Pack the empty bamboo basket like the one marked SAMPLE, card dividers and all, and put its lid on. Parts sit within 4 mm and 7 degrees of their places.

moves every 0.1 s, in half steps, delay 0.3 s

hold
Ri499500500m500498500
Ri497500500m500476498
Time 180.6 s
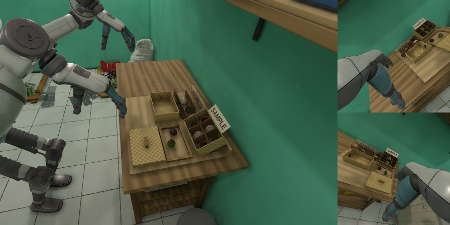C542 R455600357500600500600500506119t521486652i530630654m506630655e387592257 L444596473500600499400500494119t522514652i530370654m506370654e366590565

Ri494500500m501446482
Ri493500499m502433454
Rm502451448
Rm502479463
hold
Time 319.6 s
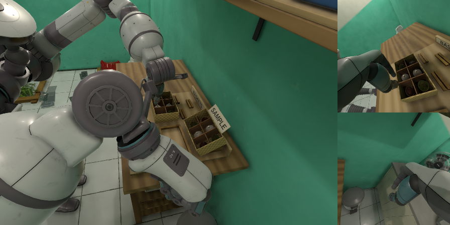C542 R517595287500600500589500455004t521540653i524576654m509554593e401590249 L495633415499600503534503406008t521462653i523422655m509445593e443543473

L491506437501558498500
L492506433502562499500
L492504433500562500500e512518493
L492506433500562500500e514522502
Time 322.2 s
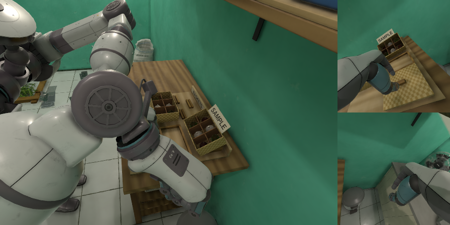C542 R517595287500600500589500455004t521540653i524576654m509554593e401590249 L489641366505600502406505467014t521466653i523418655m509445593e453562469

L500522500e505512497
L500512500e502506499
L500506500
hold
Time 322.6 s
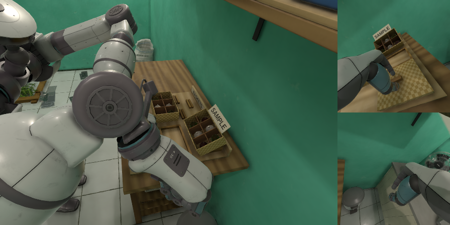C542 R517595287500600500589500455004t521540653i524576654m509554593e401590249 L489649367505600502406505467014t521466653i523418655m509445593e454565468

hold
Lt500496500i500504500
Lt500494500i500505500
Li500505500
Lt501494500i501505500
Lt501495500i501505500
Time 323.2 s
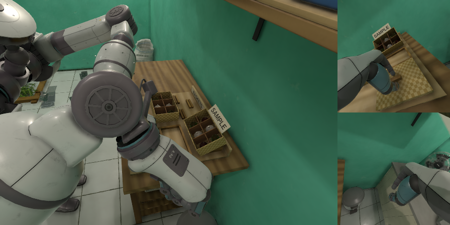C542 R517595287500600500589500455004t521540653i524576654m509554593e401590249 L489649366505600501406505467012t521465653i523419655m509445593e454565468

Lt500495500i500505500
Lt500494500i500505500
Lt500494500i500501500
Lt500496499i500504499
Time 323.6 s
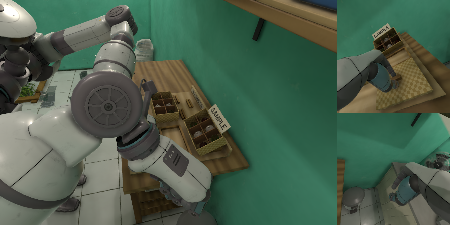C542 R517595287500600500589500455004t521540653i524576654m509554593e401590249 L489649366505600501406505467003t521459654i524426655m509445593e454565468

Lt500493497i501507497m500500496
L502500501t501493497i502509497
L502492501t501491497i502510497m500500496
L500476500i501509498m500500496
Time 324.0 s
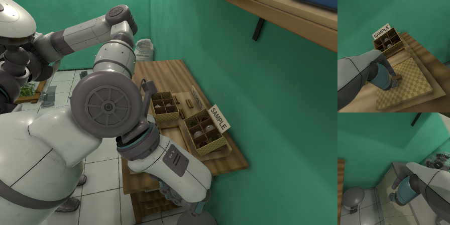C542 R517595287500600500589500455004t521540653i524576654m509554593e401590249 L489649366505600501406505467001t521457654i524427655m509445592e454565468

L500460500m500500496
L501450504m500500496e489474509
L503448513m500500496e486470519
L508448531e484470535
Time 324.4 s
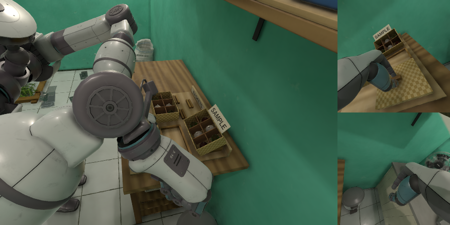C542 R517595287500600500589500455004t521540653i524576654m509554593e401590249 L489645366505600501406505467000t521457653i524428655m509445586e453564469

L514454554m500500496e484478558
L520458576e481484576
L524466592e477488591
L526472601m500499498e473492598
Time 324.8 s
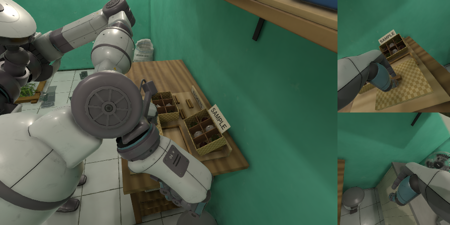C542 R517595287500600500589500455004t521540653i524576654m509554593e401590249 L491634373505600502406506467000t521457653i524428655m509445582e450558477

L525476603e471498596
L526480601e467500595
L526484601e468512593
L527486603e475542597
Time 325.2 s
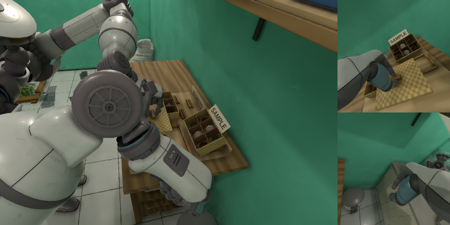C542 R517595287500600500589500455004t521540653i524576654m509554593e401590249 L496628394505600501406505467001t521457653i524428655m509444579e444556497

L527488603
L527492603
L526496601
L523504587e463520566
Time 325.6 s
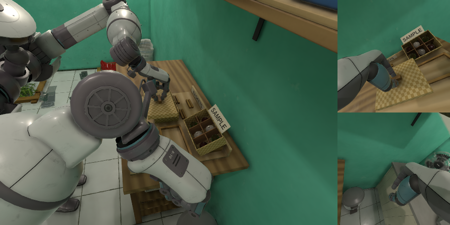C542 R517595287500600500589500455004t521540653i524576654m509554593e400590249 L502624416505600501406505467001t521457653i524428655m509444579e438562517

L519508567e470512548
L511512543e481510530
L505512520e492508514
L503512505e498506506
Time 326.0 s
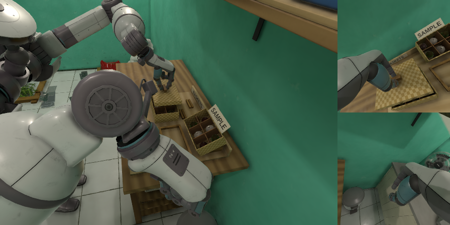C542 R517595287500600500589500455004t521540653i524576654m509554593e401590249 L507625435505600501406505467001t521457653i524428655m509444579e430567531

L500510500
L498508499
L500506500
hold
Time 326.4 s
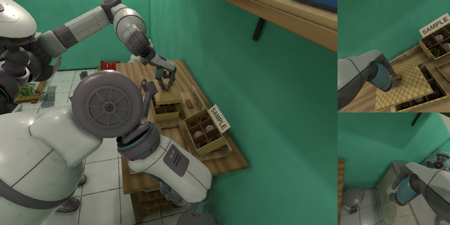C542 R517595287500600500589500455004t521540653i524576654m509554593e401590249 L508627438505600501406506467001t521457653i524428655m509444579e429568533

hold
hold
hold
hold
hold
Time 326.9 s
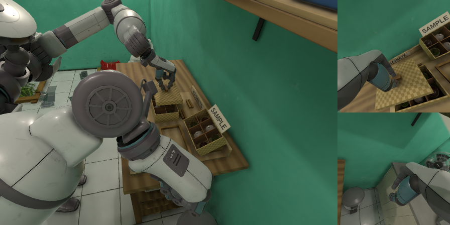C542 R517595287500600500589500455004t521540653i524576654m509554593e401590249 L508628438505600502406506467001t521457653i524428655m509444579e430569533

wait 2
L494500484
L490502470499498496500
L487506459502498494500
L487510457504500495500e522492465
L490514462505500497500e520488466
L493518473503500497500
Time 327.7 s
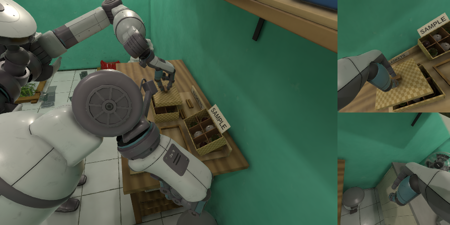C542 R517595287500600500589500455004t521540653i524576654m509554593e401590249 L507628434507600501406507466001t521457653i524428655m509444579e432568530

L496518484
L499516496
L500510500
L499508502
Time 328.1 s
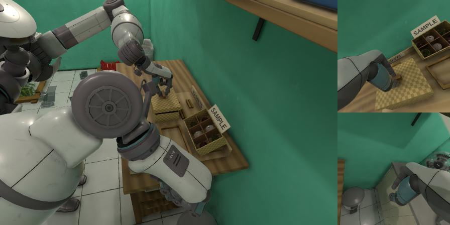C542 R517595287500600500589500455004t521540653i524576654m509554593e401590249 L505632426510599504406511467001t521457653i524428655m509444579e436567524

L501504502
L505504505
L505504505498500501500
L503504505497500503500
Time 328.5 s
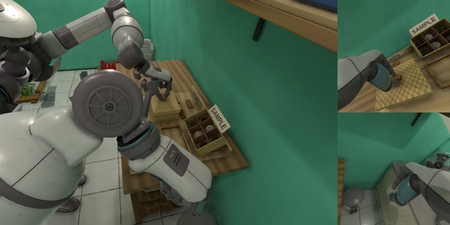C542 R517595287500600500589500455004t521540653i524576654m509554593e401590249 L505634426510599504406511467001t521457653i524428655m509444579e436569525

L501504504496500505500
L501504502497500503500
L501508502495500503500
L502508501495500503500
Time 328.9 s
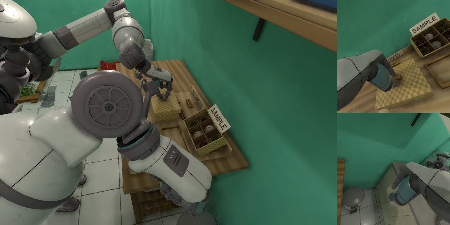C542 R517595287500600500589500455004t521540653i524576654m509554593e401590249 L506635427508600502406509467001t521457653i524428655m509444579e436570526

L502506501
hold
hold
hold
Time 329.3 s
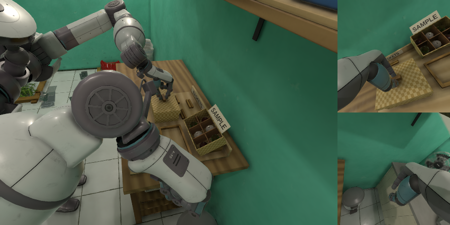C542 R517595287500600500589500455004t521540653i524576654m509554593e401590249 L506636428506600499406505466001t521457653i524428655m509444579e436572527

hold
hold
Lt502491498
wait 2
L498502499
L498504499
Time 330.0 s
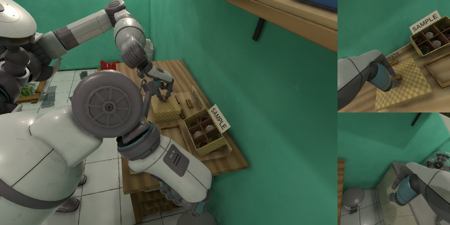C542 R517595287500600500589500455004t521540653i524576654m509554593e401590249 L506637428506600499406506466001t521457654i524428655m509444579e436572527

L500508500
L500508500
L500508500
hold
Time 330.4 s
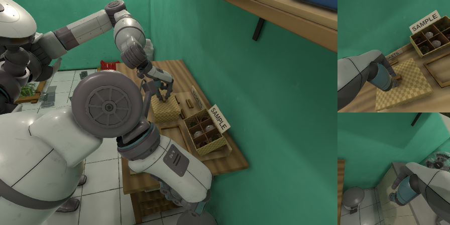C542 R517595287500600500589500455004t521540653i524576654m509554593e401590249 L506637427506600499406506466001t522457654i524428655m509444579e436572527

L500502500
hold
hold
hold
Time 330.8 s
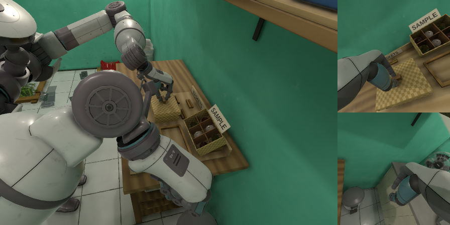C542 R517595287500600500589500455004t521540653i524576654m509554593e401590249 L506639427506600499406506466001t522457654i524428655m509444579e436573527

hold
Lt501496499i501504499
Lt500501500i500501500
Li500499500
hold
Lt500501500i500499500
Li500499500
Lt500505500i499495500m500500501
Lt500507499i499492499m500499504
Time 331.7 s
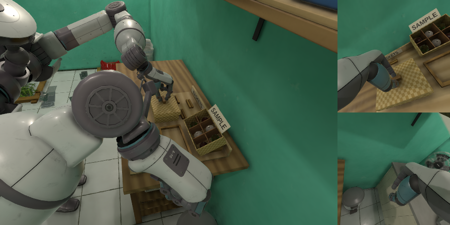C542 R517595287500600500589500455004t521540653i524576654m509554593e401590249 L506639427506600499406506466004t521459654i524426656m509444579e436573527

Lt500505499m500501508
Lm500504507
Li500499500m500501508
Lm500498504
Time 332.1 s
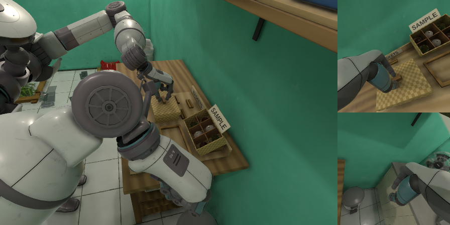C542 R517595287500600500589500455004t521540653i524576654m509554593e401590249 L506638427506600499406506466012t521464653i523421655m509444581e436573527

L500498500m500498504
L500490500e497486497
L498476501
L494458500m500501502
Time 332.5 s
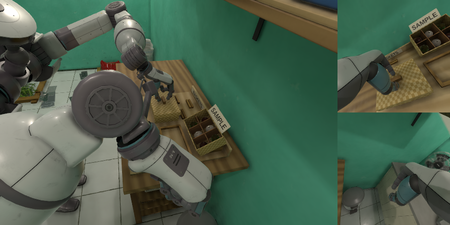C542 R517595287500600500589500455004t521540653i524576654m509554593e401590249 L506638427506600499406506466014t521465653i523418655m509445590e436573527

L484438500
L473418499e481460501
L466406497e475448501
L459402497e475452501
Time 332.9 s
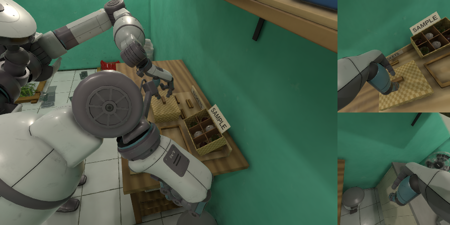C542 R517595287500600500589500455004t521540653i524576654m509554593e401590249 L505632428506600499406506466013t521465653i523418655m509445592e434568528

L463416498e483470501
L475442499e498498499
L490470499e506512500
L498490499e504508499
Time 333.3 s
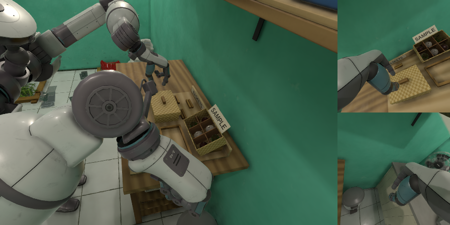C542 R517595287500600500589500455004t521540653i524576654m509554593e401590249 L497612427507600499406506466013t521465653i523418655m509446593e429559528

Le502504501
L500500500
hold
hold
